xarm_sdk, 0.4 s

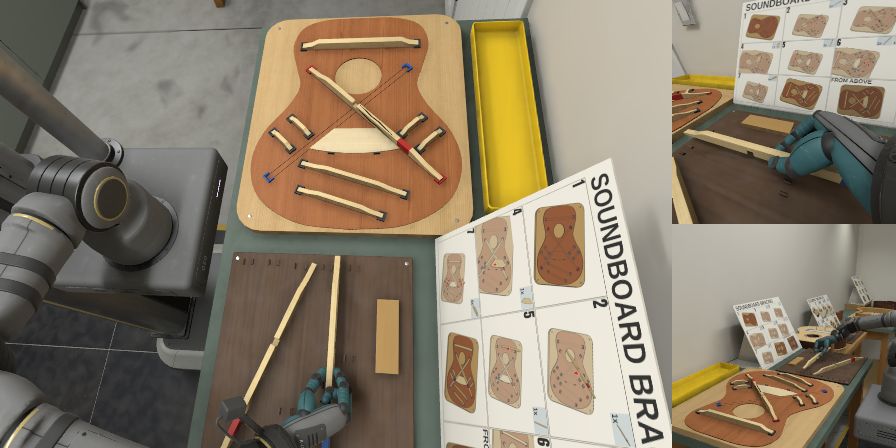R 435 -228 22, -1 73 -69, 100 -1 -2, 1, tips 13 28 105, 13 48 106, 5 37 60. Base. Camera 506 -247 641, -11 38 -92, 99 6 -10
arm.set_servo_cartesian([435.1, -227.8, 22.0, -178.0, -46.6, 87.9])
arm.set_gripper_position(12)
arm.move_thumb(12.5, 28.3, 104.6)
arm.move_index(13.4, 47.5, 105.6)
arm.move_middle(5.3, 36.5, 60.5)
base.move(0.0, 0.0, 0.0)

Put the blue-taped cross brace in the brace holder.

arm.set_servo_cartesian([435.5, -228.7, 2.6, -177.9, -46.4, 87.8])
arm.set_gripper_position(5)
arm.move_thumb(12.8, 29.6, 103.7)
arm.move_index(13.6, 46.0, 104.9)
arm.move_middle(5.3, 36.5, 60.8)
base.move(0.1, 0.1, 0.0)
